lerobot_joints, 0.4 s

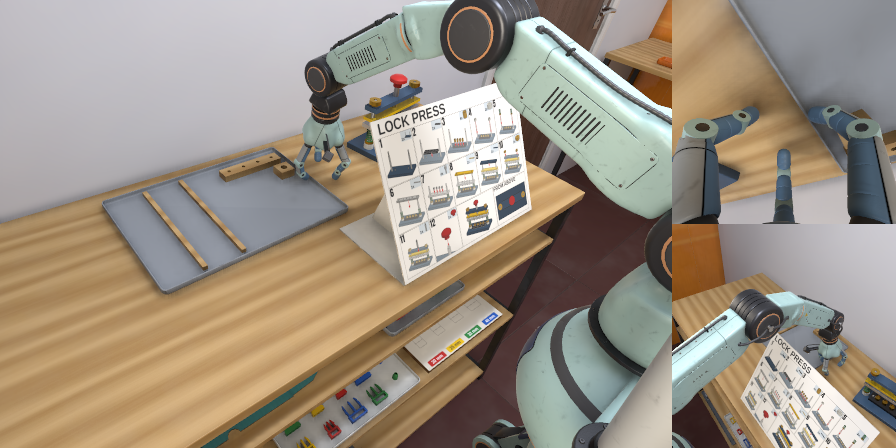R joints -5 59 61 -8 48 -20, 679 33 23, 14 -9 -99, 86 50 8, 64, tips 0 -40 147, 35 19 147, -35 20 147. Torso joints 309. Base. Camera -32 601 612, 57 -52 -64, -61 -79 9
{"j1.pos": -4.8, "j2.pos": 58.9, "j3.pos": 60.8, "j4.pos": -8.4, "j5.pos": 47.7, "j6.pos": -19.6, "grip.pos": 45, "thumb_x.pos": 0.0, "thumb_y.pos": -40.3, "thumb_z.pos": 146.8, "index_x.pos": 34.6, "index_y.pos": 19.5, "index_z.pos": 146.6, "middle_x.pos": -34.7, "middle_y.pos": 19.9, "middle_z.pos": 146.8, "t1.pos": 309.2, "forward.pos": 0.0, "left.pos": 0.0, "turn_left.pos": 0.0}

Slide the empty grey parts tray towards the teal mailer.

{"j1.pos": -5.2, "j2.pos": 59.2, "j3.pos": 60.2, "j4.pos": -8.9, "j5.pos": 48.0, "j6.pos": -19.0, "grip.pos": 44, "thumb_x.pos": 0.0, "thumb_y.pos": -40.8, "thumb_z.pos": 147.0, "index_x.pos": 33.2, "index_y.pos": 17.9, "index_z.pos": 146.6, "middle_x.pos": -34.9, "middle_y.pos": 20.1, "middle_z.pos": 146.9, "t1.pos": 309.2, "forward.pos": 0.0, "left.pos": 0.0, "turn_left.pos": 0.0}
